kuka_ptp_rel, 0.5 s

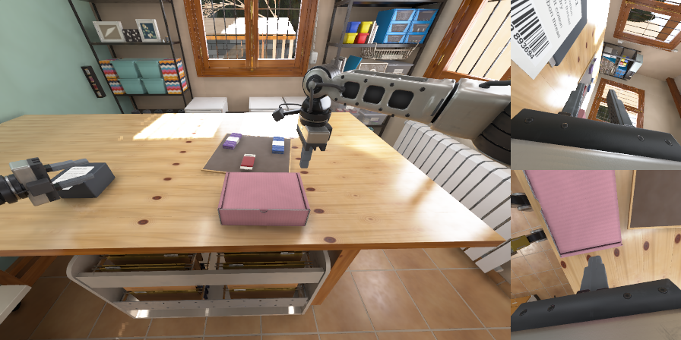R joints 99 27 -95 76 -81 91 -42, 527 -138 161, 0 0 -100, 100 0 0, 0. L joints 52 74 -70 54 1 58 -15, 539 505 128, 79 -59 -20, 16 -11 98, 40. Torso joints 484. Base. Head 0 38. Camera 126 0 449, 79 0 -62, 0 -100 0

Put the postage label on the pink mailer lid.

R: PTP_REL {A1 -0.05, A2 -0.06, A3 -0.01, A4 -0.22, A5 0.01, A6 0.00, A7 -0.15}
L: PTP_REL {A1 -17.42, A2 5.58, A3 2.80, A4 -5.59, A5 25.06, A6 2.20, A7 -11.92}
